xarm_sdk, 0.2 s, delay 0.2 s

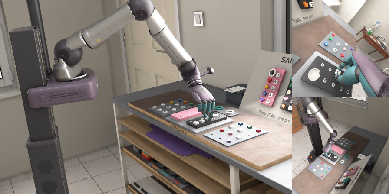R 593 -100 58, 0 0 -100, 30 -95 0, 6, tips 15 31 125, 16 59 126, 6 45 62, -10 42 56, -22 42 51. Base. Camera 145 -1604 639, 12 95 -29, 98 -16 -10
arm.set_servo_cartesian([593.1, -100.3, 58.3, -179.9, 0.1, 17.5])
arm.set_gripper_position(55)
arm.move_thumb(15.0, 30.8, 124.7)
arm.move_index(16.1, 58.9, 126.4)
arm.move_middle(6.5, 45.1, 62.3)
arm.move_ring(-10.5, 42.5, 55.8)
arm.move_little(-21.8, 41.9, 50.8)
base.move(0.0, 0.0, 0.0)

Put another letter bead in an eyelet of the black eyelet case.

arm.set_servo_cartesian([593.1, -100.4, 57.9, -179.9, 0.2, 17.3])
arm.set_gripper_position(36)
arm.move_thumb(15.0, 29.8, 124.7)
arm.move_index(16.1, 57.9, 126.4)
arm.move_middle(6.4, 45.1, 62.2)
arm.move_ring(-10.2, 42.4, 55.8)
arm.move_little(-21.3, 41.6, 51.2)
base.move(0.1, 0.0, 0.0)
